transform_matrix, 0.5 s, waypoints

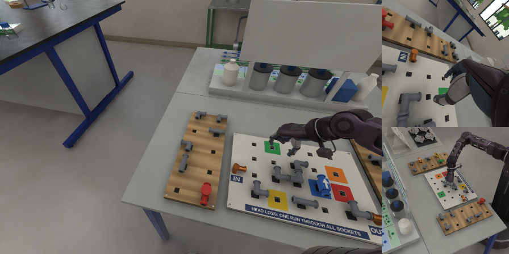R 374 -392 104, -1 -2 -100, 87 49 -2, 32, tips 12 9 104, 13 69 105, 5 37 62, -8 34 55, -18 33 50. Base. Head -15 47. Camera 127 -25 568, 66 -17 -74, -25 -97 0
matrix: -0.487 0.873 -0.011 0.374 0.873 0.487 -0.017 -0.392 -0.010 -0.018 -1.000 0.104; gripper: 0.032; thumb: 0.012 0.009 0.104; index: 0.013 0.069 0.105; middle: 0.005 0.037 0.062; ring: -0.008 0.034 0.055; little: -0.018 0.033 0.050
base: 0.000 0.000 0.000
head: -0.257 0.826

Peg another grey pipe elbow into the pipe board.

matrix: -0.487 0.873 -0.010 0.374 0.873 0.487 -0.018 -0.392 -0.011 -0.018 -1.000 0.104; thumb: 0.012 0.009 0.105; index: 0.013 0.070 0.105
base: -0.001 -0.004 0.032
